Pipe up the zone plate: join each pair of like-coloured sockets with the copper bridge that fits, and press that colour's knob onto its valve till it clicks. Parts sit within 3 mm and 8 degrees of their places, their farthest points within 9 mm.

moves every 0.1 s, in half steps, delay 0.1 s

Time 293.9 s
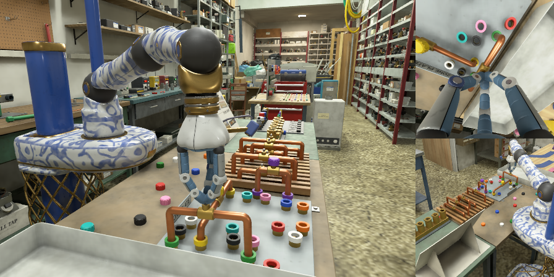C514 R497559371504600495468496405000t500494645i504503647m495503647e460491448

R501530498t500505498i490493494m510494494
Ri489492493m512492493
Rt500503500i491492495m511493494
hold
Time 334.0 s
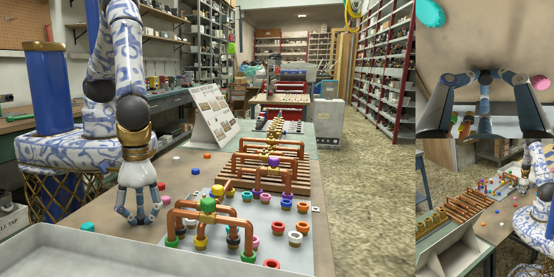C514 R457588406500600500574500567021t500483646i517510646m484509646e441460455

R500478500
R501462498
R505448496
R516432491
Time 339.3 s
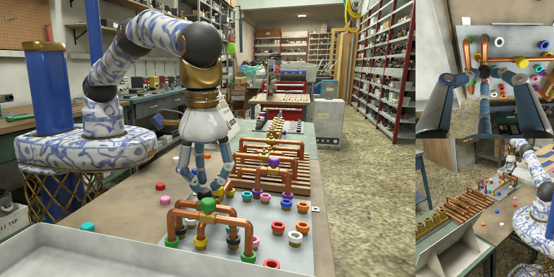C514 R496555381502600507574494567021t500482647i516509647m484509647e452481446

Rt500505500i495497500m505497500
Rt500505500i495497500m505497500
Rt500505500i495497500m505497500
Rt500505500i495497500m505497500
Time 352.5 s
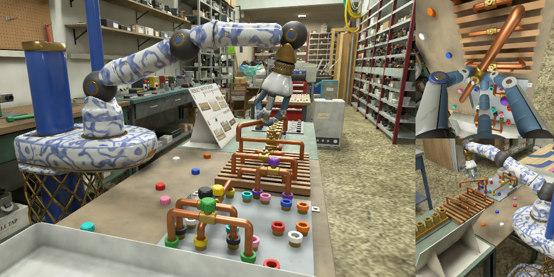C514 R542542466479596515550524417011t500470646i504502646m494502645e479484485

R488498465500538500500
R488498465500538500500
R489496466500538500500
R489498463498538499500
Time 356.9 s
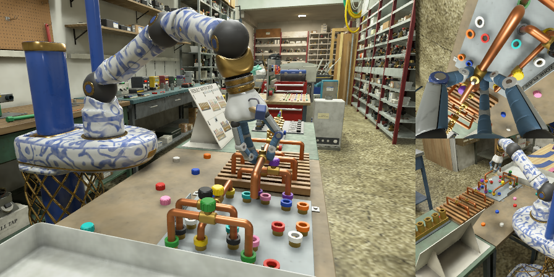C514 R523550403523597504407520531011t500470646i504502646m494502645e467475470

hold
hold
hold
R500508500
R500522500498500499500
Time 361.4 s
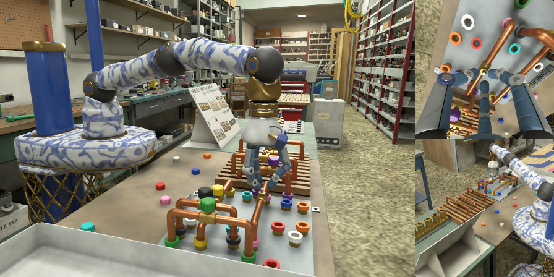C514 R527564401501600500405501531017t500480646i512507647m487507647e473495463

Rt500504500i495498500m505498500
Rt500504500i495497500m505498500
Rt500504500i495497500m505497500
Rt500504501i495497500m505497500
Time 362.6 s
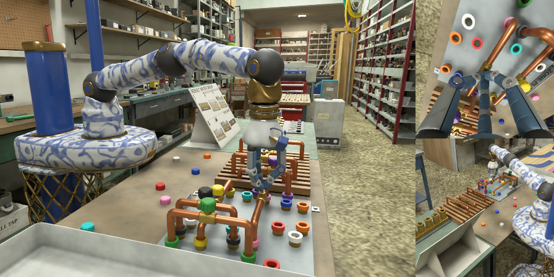C514 R527565402501600500405501531000t500493647i506503648m494504648e473495463

R502520501t500505497i488494494m511494494
R502530501i488494495
R500540500
R496538499t500506498i488493494m511494494
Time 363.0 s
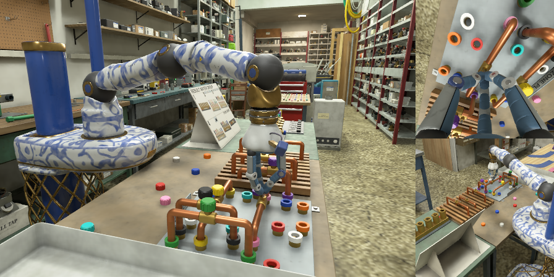C514 R527568401501600500405501531000t500494645i504503648m494503648e473496463

R496534499t500504499i490493494m511494494
hold
hold
R501506506501498503500t500501500i492493495m508495495
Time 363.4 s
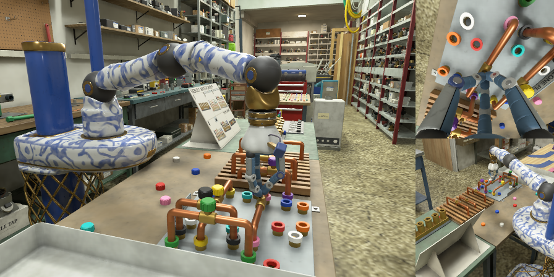C514 R527568402502600499405502531000t500495645i505505648m494504648e474496463

R502482511500494500500t500490502i505500498m496502498
R505462521500490500500t500478502i518509499m483510499
R506450531500484500500t500477501i522512499m479513499
R509450543500476500500t500484500i518511500
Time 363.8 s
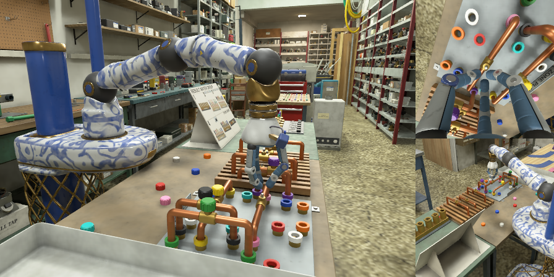C514 R528562406502600499403502524030t500475647i518510647m481511647e474490468

R513452555500470500500
R513458562500466500500
R513468565500464500500
R515480566502464501500e505472549
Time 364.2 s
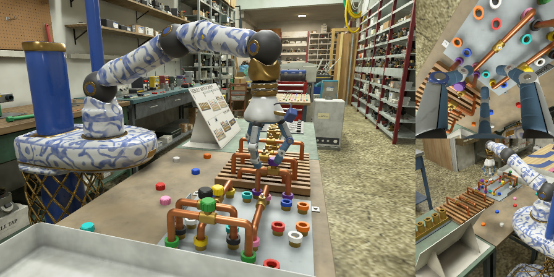C514 R531554416503600499400503503049t500468647i528516647m472516647e474482475

R517486567502464501500
R515494566502464501500
R513498565500462500500
R515500566500462500500
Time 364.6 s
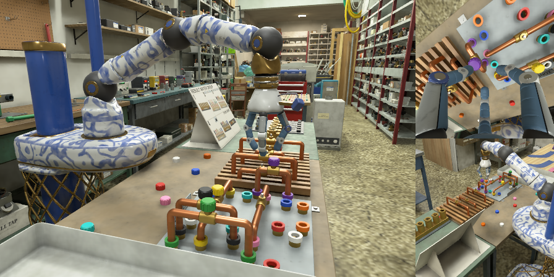C514 R534551431502600500403502476049t500468647i528516647m472516647e475475486

R515500566500464500500
R515502566500464500500
R515502566500464500500
R515502566502464501500
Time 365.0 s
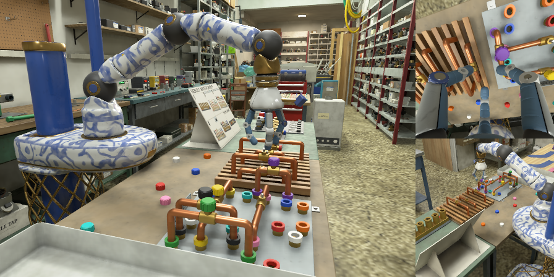C514 R538552447502600501415502447049t500468647i528516647m472516647e473470496

R515502566502462501500
R515506566500462500500
R515510566500464500500
R515514566500464500500
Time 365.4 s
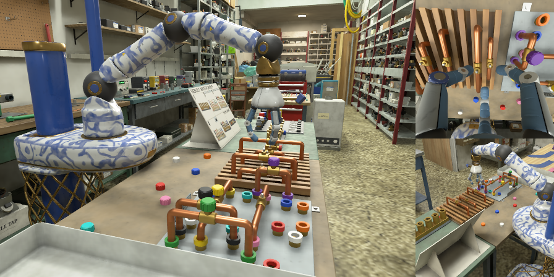C514 R541553461502600501433502426049t500468647i528516647m472516647e473468502

R515520566500464500500
R515528566500464500500
R515538566502464501500
R513544558502468501500
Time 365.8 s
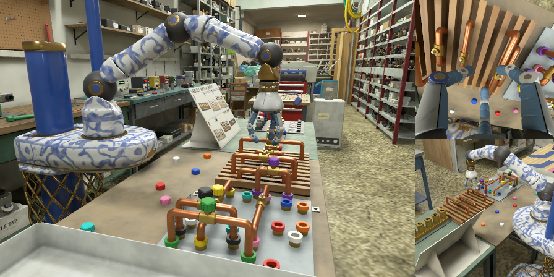C514 R544559475501600502455502411049t500468647i528516647m472516647e474470507

R511546547500472500500
R508538535501480498500
R504526519501490498500
R502512508500496500500
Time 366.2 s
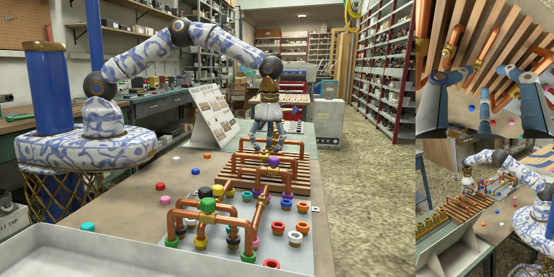C514 R546567483501600503469503405049t500468647i528516647m472516647e475472510

hold
R500500500
hold
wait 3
R498510499
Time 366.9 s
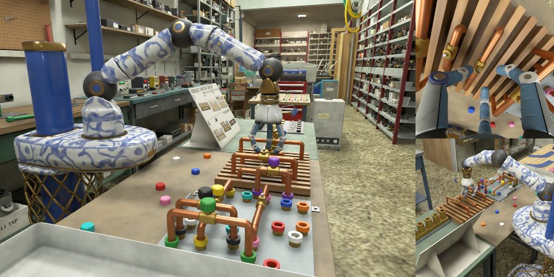C514 R546568484500600502470502405049t500468647i528516647m472516647e476473510

R497522501501500498500
R497534501
R498538499
R499532497
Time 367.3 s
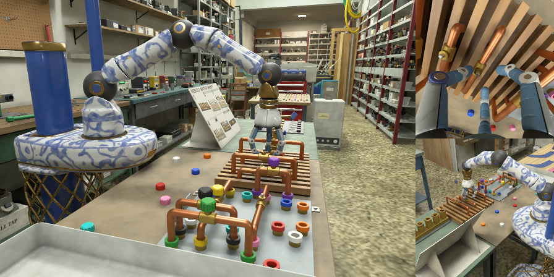C514 R546573483501600503469503405049t500468647i528516647m472516647e477475510

R499522497
hold
hold
hold
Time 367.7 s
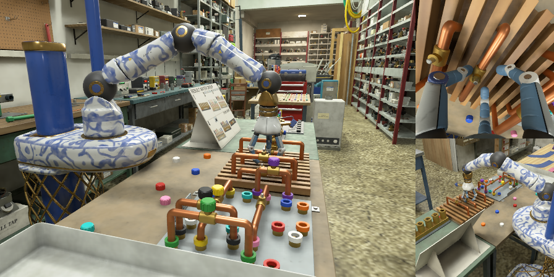C514 R546577483501600503469503405050t500467647i528516647m472516647e478476509

Ri495497500m504497500
R500500500
Ri495497500m504497500
Ri495497500m505498500
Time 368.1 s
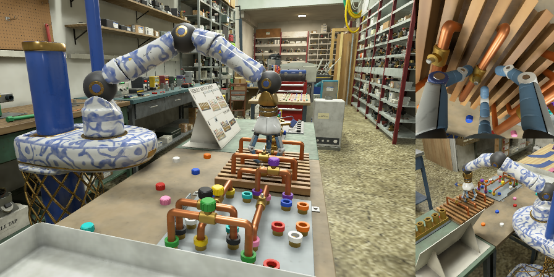C514 R546577483501600503469503405045t500467647i525515647m474514647e478476509

Ri495497500m505498500
Ri495497500m505498500
Ri495497500m505497500
Ri495497500m504497500
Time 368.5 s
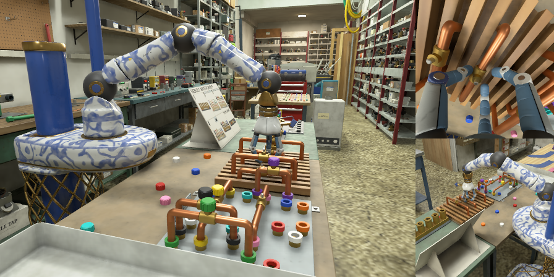C514 R546577483501600503469503405037t500467647i519511647m480512647e478476509

Ri495497500m505497500
Ri495497500m505497500
Ri495497500m505497500
Ri495497500m505497500
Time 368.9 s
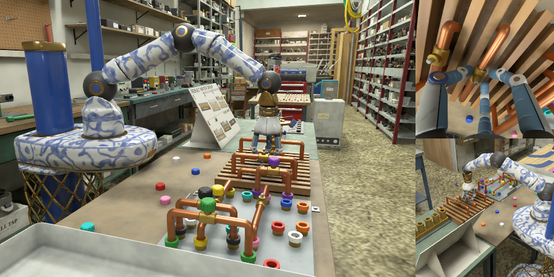C514 R546577483501600503469503405028t500467647i514508647m485509647e478476509

Ri494497500m505497500
Ri494497499m505497499
Ri494497499m505497499
Rm505497500
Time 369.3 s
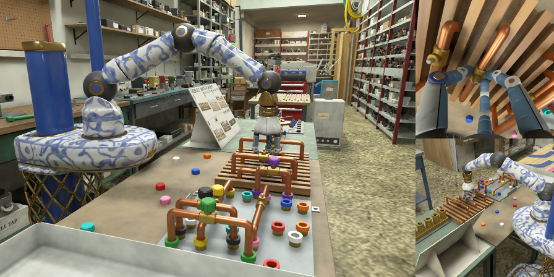C514 R546577483501600503469503405019t500467647i507505647m491505647e478476509

hold
Rt500506498i493496496m506497496
Rt500515495i483491488m515492488
Rt500522491i475486479m523487480
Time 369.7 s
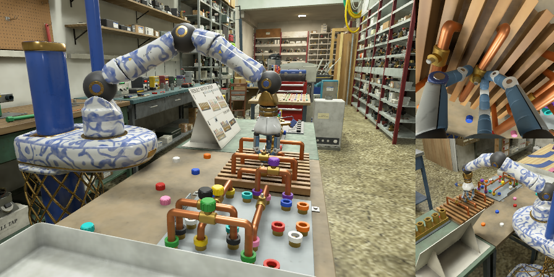C514 R546577483501600503469503405015t500467647i506503647m493503647e478476509

Rt500522491i474485478m525487480
Rt500522491
hold
hold
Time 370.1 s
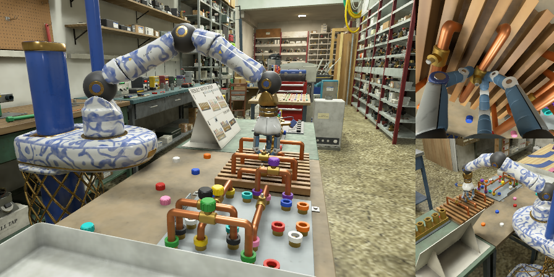C514 R546577483501600503469503405012t500470646i504502646m494502645e478476509

R498488499
R498474499
R498458499
R498444499
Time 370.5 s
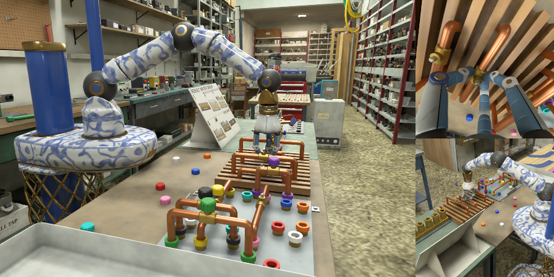C514 R546575483501600503469503405012t500470646i504502646m494502645e477475509

R498422496500496500500e482472505
R496410492500492500500
R493416485499484502500
R493430475499476502500
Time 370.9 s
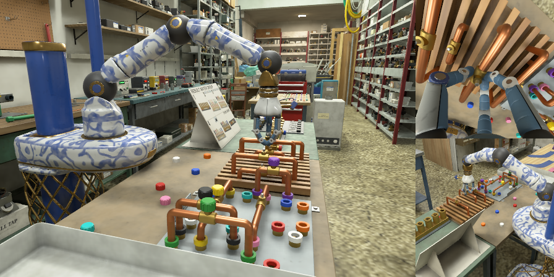C514 R545560482501600503472503404012t500470646i504502646m494503645e473469510

R492448470499470502500
R489462466497466501500
R486476464497462501500
R487484462497462501500
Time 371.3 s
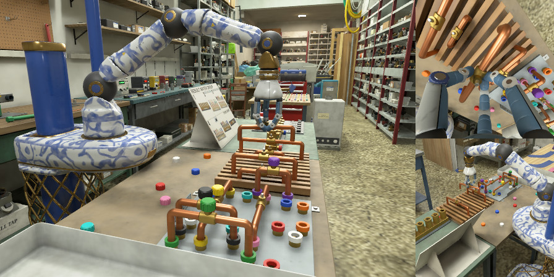C514 R544548476500600502493502400012t500470646i504502646m494503645e470465506

R487490462497462501500
R488494465498462499500
R488494465500460500500
R487494462497462501500
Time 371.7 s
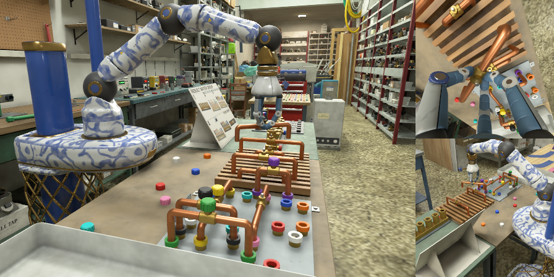C514 R541546468500600500522500402012t500470646i504502646m494503645e468463502

R487496462497462501500
R486496464498462499500
R487494462498462499500
R487492462498462499500
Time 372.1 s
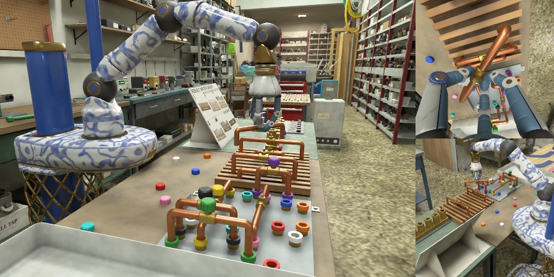C514 R538545460501600499549499413012t500470646i504502646m494503645e467461497

R488494465498462499500
R486494464498460499500
R487496462498462499500
R488496465498462499500
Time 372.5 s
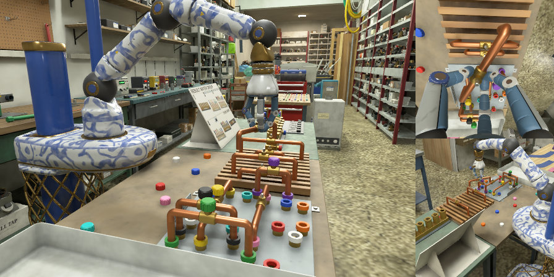C514 R536544452502600498572497431012t500470646i504502646m494503645e464460492

R486498464498462499500
R486500464498462499500
R489506466498464499500
R492510473498470499500
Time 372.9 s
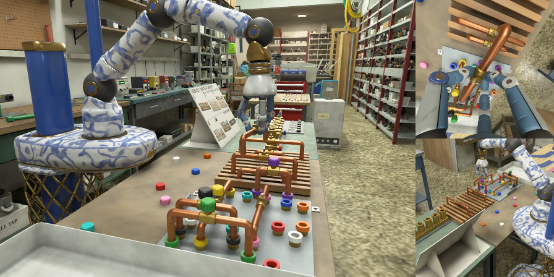C514 R533544445504600498589496454012t500470646i504502646m494503645e462459487

R494514481500480500500
R496516488500488500500
R499510494
hold
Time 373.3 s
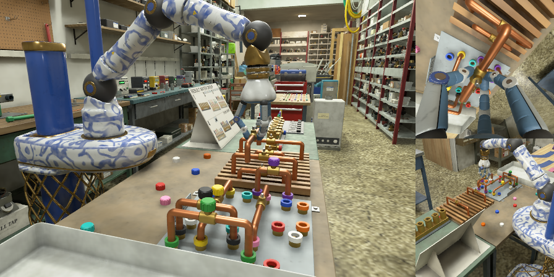C514 R532547440505600498595495470012t500470646i504502646m494503645e462460483

hold
B500499500
B500493500
B499482500
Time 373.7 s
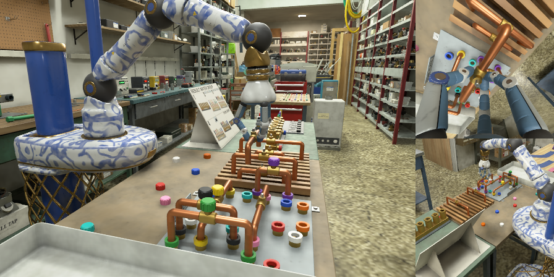C514 R531547440505600498595495470012t500470646i504502646m494503645e462460483

B498469500
B498459500
B498453500
B498452501
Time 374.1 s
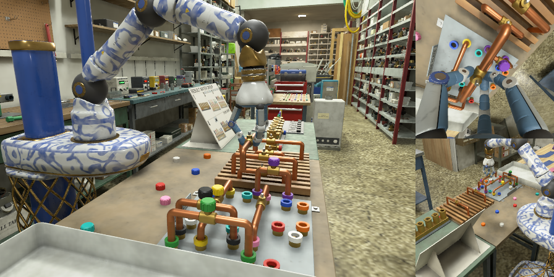C514 R526547424505600498595495469012t500470646i504502646m494503645e456460467

B499455501
B499462500
B499472500
B499484500
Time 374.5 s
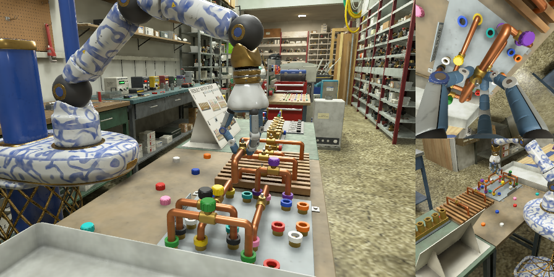C514 R520547409505600498595495469012t500470646i504502646m494503645e452460454

hold
hold
hold
hold
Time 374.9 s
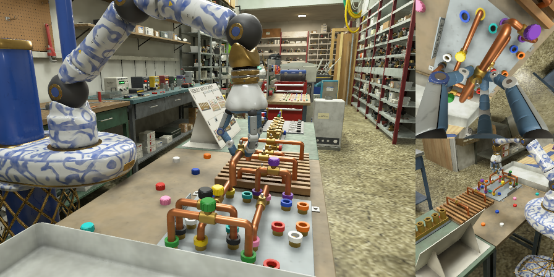C514 R520547407505600498595495470012t500470646i504502646m494503645e450460451

hold
hold
hold
R499508502
R501522503
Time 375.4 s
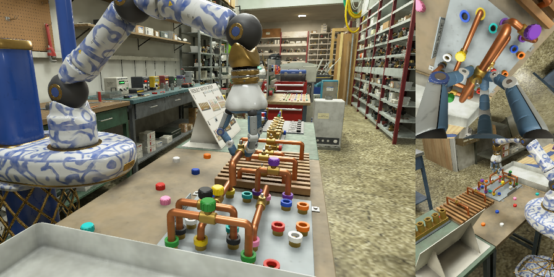C514 R520547407505600498595495470012t500470646i504502646m494503645e450460451

R502542501
R502558501
R500564500
R500564500
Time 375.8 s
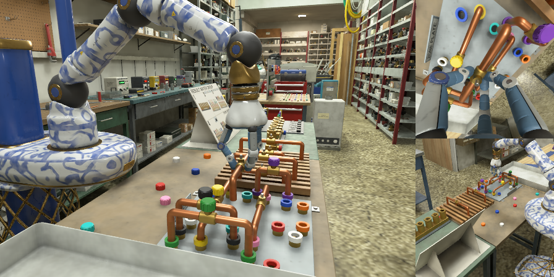C514 R520558408504600498595495470012t500470646i504502646m494503645e452463450

R500548500
R500528500
R498510499501500498500
hold
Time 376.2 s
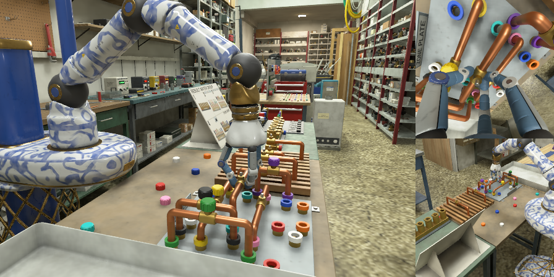C514 R520567408505600498595495470012t500470646i504502646m494503645e455467449

hold
R501498503
hold
hold
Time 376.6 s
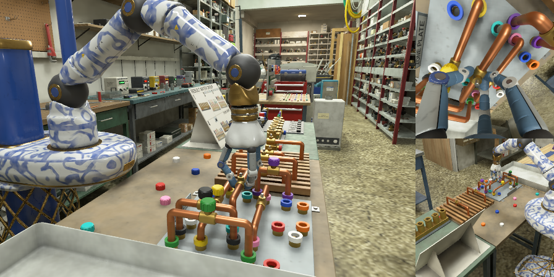C514 R520567408505600499595495469012t500470646i504502646m494503645e455467448

hold
R500502500499498504500
R502506501500498507500
R502512501500500507500
R500514500
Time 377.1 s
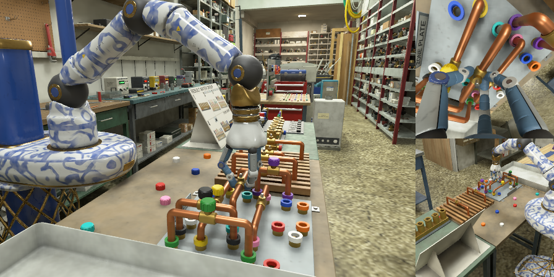C514 R520568408502600499595497470012t500470646i504502646m494502645e456468448

R500516500
R500512500
R500508500
R500506500
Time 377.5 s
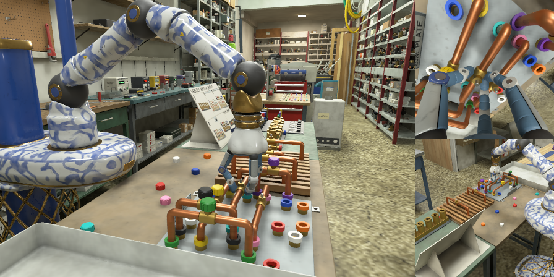C514 R520571408501600498595499470012t500470646i504502646m494503645e458470448

hold
hold
hold
hold
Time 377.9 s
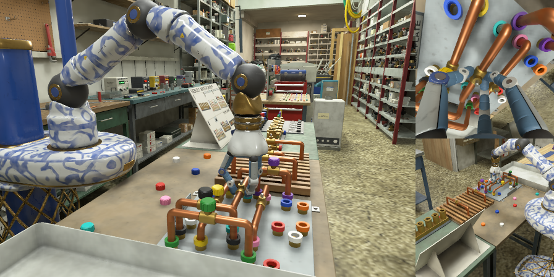C514 R520572408501600498595499470011t500470646i504502646m494503645e458471448

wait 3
R500502500
R500506500t500516494i480489485m519490486
R499506502t500506498i493496496m507496496
R499504502t500499500i501500500m499500500
R499502502t500499500i501500500m499500500
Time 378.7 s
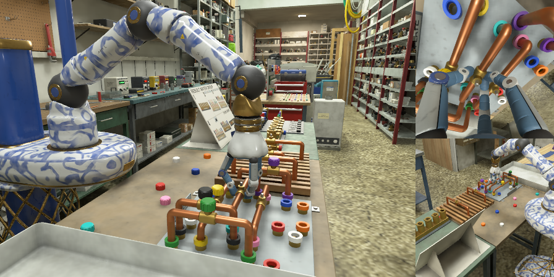C514 R520573408501600498595499470013t500470646i505503646m494503646e458471448

Rt500499500i501500500m499500500
R497500501t500498500i502500499m499501499
R497496501t500495500i506503499m495503499
R497482501t500489500i517510499m483510500
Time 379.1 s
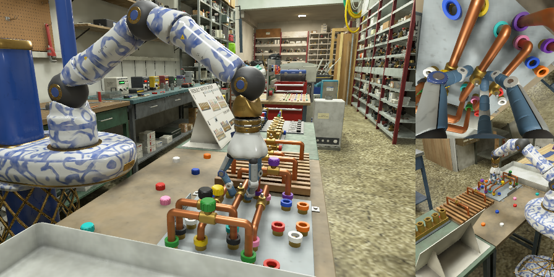C514 R520573408501600498595499470018t500467646i507504647m492504646e458471448

R497466501t500501500i512507499m489506500
R497460501t500506500i508505500m494504501
R496462499502500501500t500509500i502501501
R496470499t500506500
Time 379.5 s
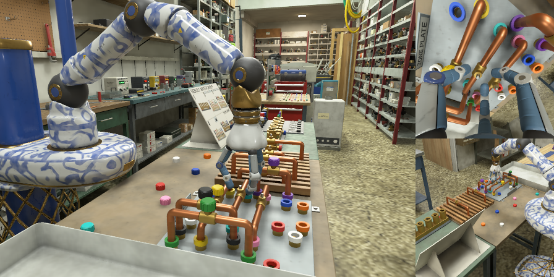C514 R519568408501600498595498470038t500465646i520512646m480511646e456468449

R494478501t500504500
R493488503t500504500
R492496502502500501500t500501500i498498500m502499500
R493502500t500504500i496497500m504498500
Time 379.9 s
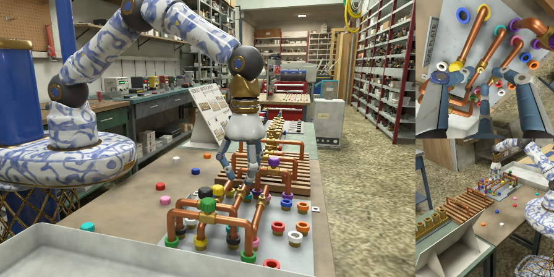C514 R518563408501600499595499470034t500472646i520512647m480511647e455466449

R496504499502500501500t500504500i496497500m504497500
R497504501i495498500m504497500
R497504501t500504500i495498500m504497500
Rt500504501i495498500m505498500
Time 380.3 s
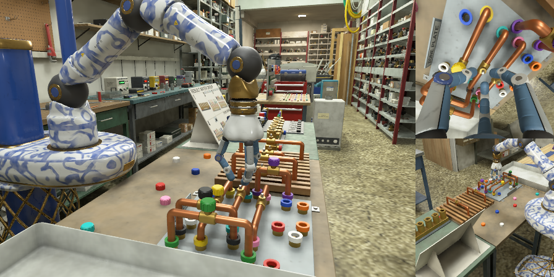C514 R517563408500600500595500470025t500476646i516509647m484509647e454466449

Rt500504501i495497500m505498500
Rt500505500i495497500m505498500
Rt500506500i495497500m505497500
Rt500506500i495497500m505497500
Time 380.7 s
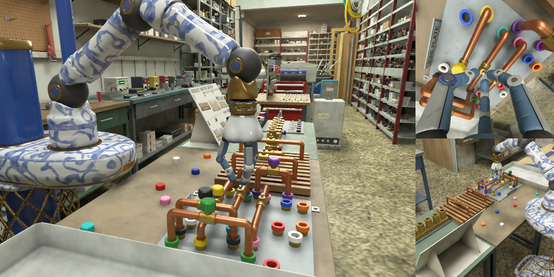C514 R517564408500600500595500470013t500481647i510506647m490506647e454466449

Rt500505500i495497500m505497500
Rt500506500
Rt500506500m504498499
Rt500506500
